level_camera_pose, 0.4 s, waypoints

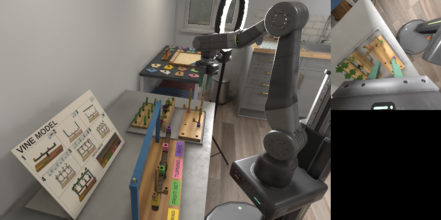R 219 461 1042, -1 100 -1, 70 -1 -71, 32. Base. Camera 692, 2 51 86, 100 -4 0
R555615510499600499570499429032 B500500500

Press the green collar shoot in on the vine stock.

R558625522500600500554500416032
